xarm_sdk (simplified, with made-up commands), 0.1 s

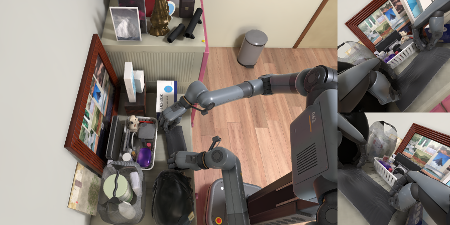R 584 -94 1135, 13 29 -95, 78 56 28, 4, tips 17 37 123, 24 57 124, 6 57 124, -14 58 121. L 505 54 1139, 21 0 -98, -97 -11 -21, 33, tips 17 -22 124, 26 -72 125, 6 -72 125, -15 -72 121. Camera 494 361 2058, 10 -50 -86, -97 -22 2
right.set_servo_cartesian([584.4, -94.4, 1135.4, 163.5, -9.0, 128.3])
right.set_gripper_position(32)
right.move_thumb(17.0, 36.7, 123.2)
right.move_index(24.4, 56.7, 124.4)
right.move_middle(5.6, 56.8, 124.2)
right.move_ring(-13.5, 57.5, 120.7)
left.set_servo_cartesian([504.6, 54.4, 1139.4, -167.7, -1.4, -83.6])
left.set_gripper_position(293)
left.move_thumb(16.9, -22.2, 123.7)
left.move_index(25.8, -71.6, 124.9)
left.move_middle(5.6, -71.9, 124.6)
left.move_ring(-14.8, -72.1, 121.1)

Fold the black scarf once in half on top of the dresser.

right.set_servo_cartesian([584.5, -94.5, 1135.3, 163.5, -9.1, 128.3])
right.set_gripper_position(36)
right.move_thumb(17.1, 36.9, 123.0)
right.move_index(24.2, 56.9, 124.5)
right.move_middle(5.6, 57.0, 124.3)
right.move_ring(-13.2, 56.9, 121.1)
left.set_servo_cartesian([507.6, 55.1, 1135.9, -175.6, 0.5, -81.0])
left.set_gripper_position(323)
left.move_thumb(16.9, -20.6, 123.7)
left.move_index(25.8, -73.6, 124.9)
left.move_middle(5.6, -73.9, 124.6)
left.move_ring(-14.8, -74.1, 121.1)
